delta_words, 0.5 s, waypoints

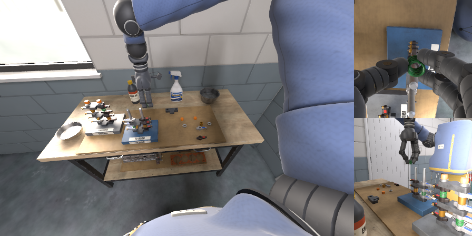R -153 393 501, 0 100 0, 10 0 -100, 10, tips 0 -17 176, 15 14 177, -15 18 178. Base. Head -15 45. Camera 655, 0 72 70, 100 0 0

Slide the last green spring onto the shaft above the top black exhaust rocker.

R left 65 up 13 near 13 tipaway 0 close 10t500520491i500487494m500481493 B500500500
